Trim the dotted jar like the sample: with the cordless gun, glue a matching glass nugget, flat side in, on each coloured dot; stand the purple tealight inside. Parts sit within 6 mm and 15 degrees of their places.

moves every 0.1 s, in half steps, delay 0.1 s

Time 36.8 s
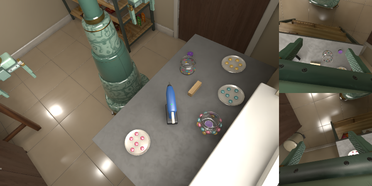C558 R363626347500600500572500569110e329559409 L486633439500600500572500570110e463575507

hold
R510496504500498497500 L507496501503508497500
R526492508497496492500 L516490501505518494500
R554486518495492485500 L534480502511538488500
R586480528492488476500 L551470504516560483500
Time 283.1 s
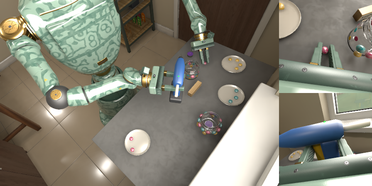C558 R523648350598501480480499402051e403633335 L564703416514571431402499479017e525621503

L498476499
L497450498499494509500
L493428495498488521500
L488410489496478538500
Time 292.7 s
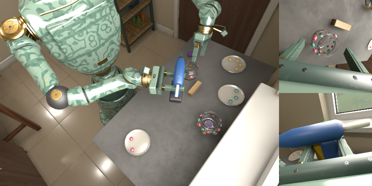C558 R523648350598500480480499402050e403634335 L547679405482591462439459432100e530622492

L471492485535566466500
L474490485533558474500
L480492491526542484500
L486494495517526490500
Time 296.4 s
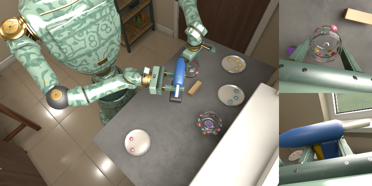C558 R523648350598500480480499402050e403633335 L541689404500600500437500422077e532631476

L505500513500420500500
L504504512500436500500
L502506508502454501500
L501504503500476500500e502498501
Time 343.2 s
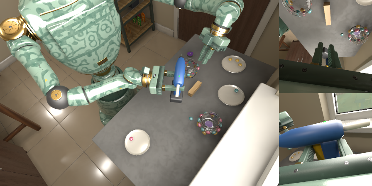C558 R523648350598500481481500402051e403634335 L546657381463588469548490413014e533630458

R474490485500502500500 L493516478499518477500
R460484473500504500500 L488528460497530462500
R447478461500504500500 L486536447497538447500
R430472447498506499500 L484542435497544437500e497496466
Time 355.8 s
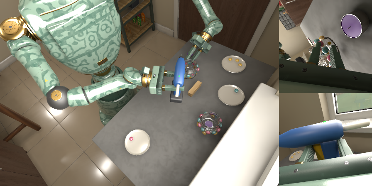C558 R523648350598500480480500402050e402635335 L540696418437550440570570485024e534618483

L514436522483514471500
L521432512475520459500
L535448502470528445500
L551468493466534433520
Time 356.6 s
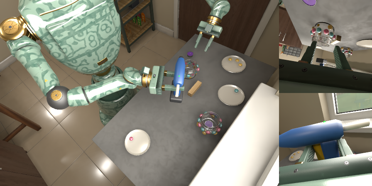C558 R523648350598500480480500402050e402635335 L556680420457566438580497441044e532608495

L568502481474548417500
L571502481477548416500
L571502481483548415500
L571500481487548416500
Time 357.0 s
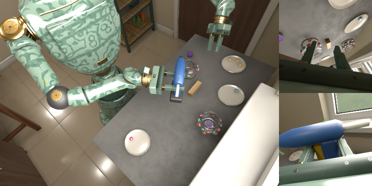C558 R523648350598500480480500402050e402635335 L571681416478573436537446425044e533609492

L570500483493550415500e507500483
L572500484497550413500e508502481
L570498483501548413500e507506483
L572500484507546415500e506510480
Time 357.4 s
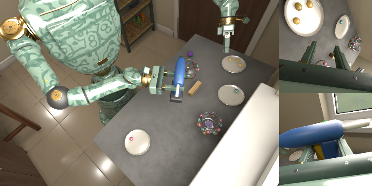C558 R523648350598500480480500402050e402635335 L586681412501576435470438428044e534609488

L567508483513544421500e506514473
L563520485514540427500e508522467
L555532487514532441500
L544538492513522456500
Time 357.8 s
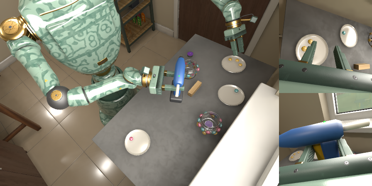C558 R523648350598500480480500402050e402635335 L601683409524573436422475443044e535612483

L531534494509514470500
L518526495504508483500
L508514498502502494500
L502504501
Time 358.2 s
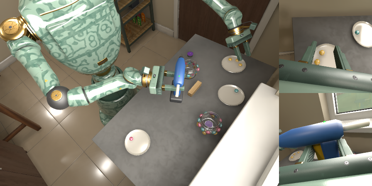C558 R523648350598500480480500402050e402635335 L608689407533571437412499453044e536619476

hold
hold
L497506501500500500480
L497518501
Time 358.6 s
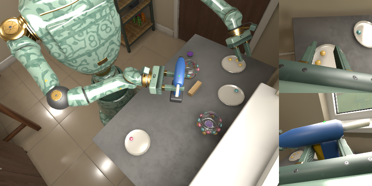C558 R523648350598500480480500402050e402635335 L609690407533571438412500453044e536619476

L497530501
L498540503
L496540502
L497534501
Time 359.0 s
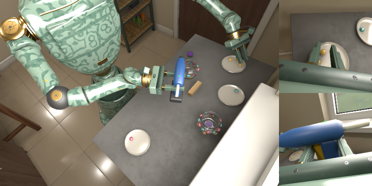C558 R523648350598500480480500402050e402635335 L608696407533571438412500453024e535624473

L498522499
L500514500
L499506502
hold
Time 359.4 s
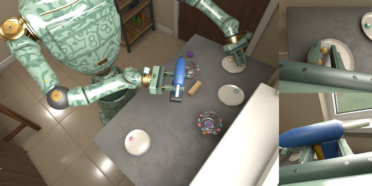C558 R523648350598500480480500402050e402635335 L608702407533571438412500453024e534628470

hold
hold
L499498502500500500490
hold
hold
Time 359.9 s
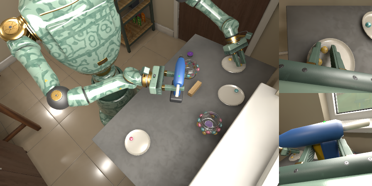C558 R523648350598500480480500402050e402635335 L608702407533571438412500453017e534628470

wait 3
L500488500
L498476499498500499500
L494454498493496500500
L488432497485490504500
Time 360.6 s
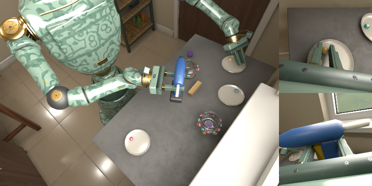C558 R523648350598500480480500402050e402635335 L608700407534570437412500453017e534626471

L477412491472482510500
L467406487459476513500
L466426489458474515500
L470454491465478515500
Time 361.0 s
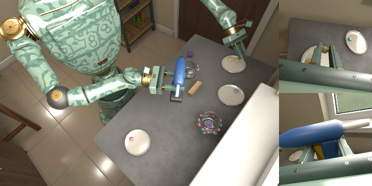C558 R523648350598500481481500402050e402635335 L604684405538560430419485443018e534617485

L472468491468480515500
L474470492470478516500
L471470492469478517500
L466470493467476523500
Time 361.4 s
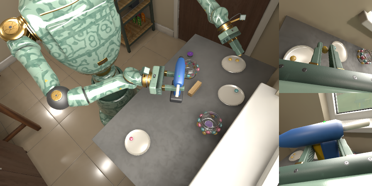C558 R523648350598500480480500402050e402635335 L598675403544547424432462437017e531617493

L463472494464472531500
L461472493463470533500
L451468493460468541500e467538533
L438462491453462558500
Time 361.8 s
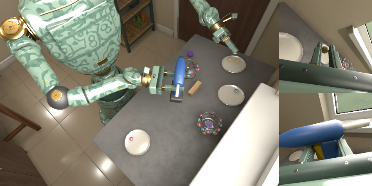C558 R523648350598500480480500402050e402635335 L590669401550537422455434439017e526621500

L427458489454460570500
L423458486460464579500
L420460486467470587500
L418464485474476594500
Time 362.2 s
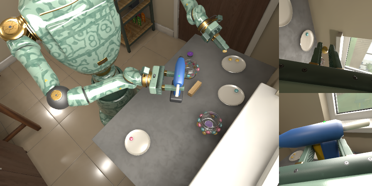C558 R523648350598500481481500402050e402635335 L575662399553539425510409460017e521624507

L415464486484484594500e518430498
L413464482492492589500e515450493
L409462481499500582500
L409458481505506574500
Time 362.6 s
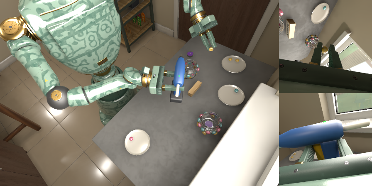C558 R523648350598500481481500402050e402635335 L557655396530559425570434475017e524612507

L408458483510510567500
L410456482511514561500
L420460482511514551500
L434466476510512538500
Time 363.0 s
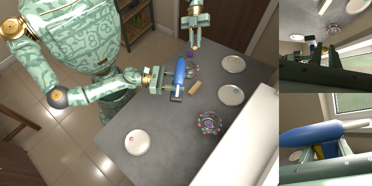C558 R523648350598500480480500402050e402635335 L537647393492571430592478467017e528603503

L452478472506508526500
L469488467503504514500e516458460
L483494471501502506500e512474465
L489496480
